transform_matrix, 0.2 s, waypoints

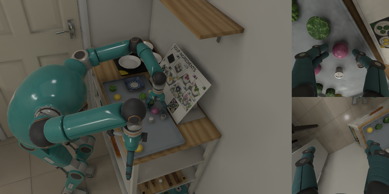R 469 -407 312, 0 0 -100, 0 100 0, 126, tips 0 -75 146, 12 74 147, -12 74 147. L 545 102 24, 0 -1 -100, 97 -24 0, 60, tips 0 40 146, 12 -38 147, -12 -38 147. Base. Camera 513 -860 1039, -2 72 -69, 99 10 7
right matrix: -1.000 0.001 0.004 0.469 0.001 1.000 0.004 -0.407 -0.004 0.004 -1.000 0.312; gripper: 0.126; thumb: 0.000 -0.075 0.146; index: 0.012 0.074 0.147; middle: -0.012 0.074 0.147
left matrix: 0.240 0.971 0.001 0.545 0.971 -0.240 -0.006 0.102 -0.005 0.002 -1.000 0.024; gripper: 0.060; thumb: 0.000 0.040 0.146; index: 0.012 -0.038 0.147; middle: -0.012 -0.038 0.147
base: 0.000 0.000 0.000

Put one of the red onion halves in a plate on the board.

left matrix: 0.232 0.973 0.009 0.545 0.973 -0.232 -0.002 0.102 0.000 0.009 -1.000 0.024; gripper: 0.061; thumb: 0.000 0.039 0.146; index: 0.012 -0.039 0.147; middle: -0.012 -0.039 0.147
